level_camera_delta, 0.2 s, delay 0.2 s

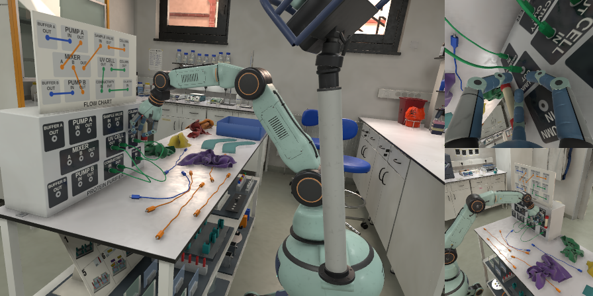R -321 265 1182, -45 86 25, -84 -51 21, 30, tips 0 -21 145, 20 12 147, -21 12 147. Base. Camera 455, 2 25 97, 100 -8 0

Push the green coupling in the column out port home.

R507493497497529538503t500497501i500500500m500500500 B500500500
